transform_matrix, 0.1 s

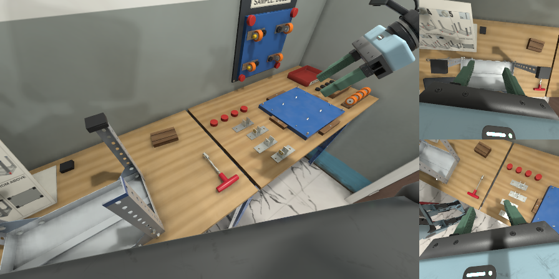R 440 -354 384, 28 52 -81, 88 -47 0, 64. L 404 421 412, 33 8 -94, 26 -97 1, 63. Base. Head -10 49. Camera 140 -14 577, 65 -11 -75, -17 -99 0
right matrix: 0.383 0.882 0.276 0.440 0.710 -0.472 0.523 -0.354 0.591 -0.004 -0.807 0.384; gripper: 0.064
left matrix: 0.907 0.257 0.333 0.404 0.244 -0.966 0.080 0.421 0.342 0.009 -0.940 0.412; gripper: 0.063
base: 0.000 0.000 0.000
head: -0.172 0.850

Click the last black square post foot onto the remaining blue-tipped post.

right matrix: 0.383 0.882 0.274 0.440 0.711 -0.471 0.522 -0.353 0.590 -0.005 -0.808 0.384
left matrix: 0.907 0.257 0.334 0.404 0.244 -0.966 0.079 0.421 0.343 0.010 -0.939 0.412
base: 0.002 -0.012 -0.085
head: -0.175 0.850
